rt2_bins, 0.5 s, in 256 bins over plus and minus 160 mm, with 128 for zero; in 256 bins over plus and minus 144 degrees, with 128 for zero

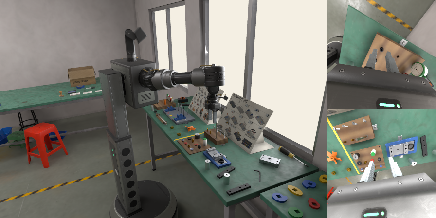R 364 -432 217, 0 0 -100, -17 -98 0, 41. L 491 570 73, 0 0 -100, 100 8 0, 26. Base. Camera -528 -1410 810, 46 81 -36, 86 -51 -7

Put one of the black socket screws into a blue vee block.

0 128 128 128 128 128 128 160 129 128 105 128 128 128 255 128 128 128
